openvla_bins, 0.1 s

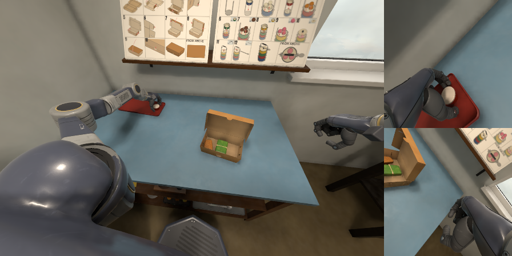R 459 43 448, 9 65 75, -18 -73 66, 10, tips 17 29 106, 18 65 108, 6 43 74, -10 40 66, -21 39 59. L -240 -145 867, 3 61 79, -36 75 -56, 54, tips 15 -12 125, 23 -81 125, 7 -81 126, -10 -40 66, -22 -39 60. Base. Head 27 48. Camera 574, 0 -67 -74

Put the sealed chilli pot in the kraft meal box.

128 128 128 128 128 128 25 128 128 128 128 128 128 128 128 128 128 128 128 128 128 128 128 128 128 128 128 128 123 128 126 128 128 130 128 128 130 128 128 128 128 128 128 128 128 128 128 128 128
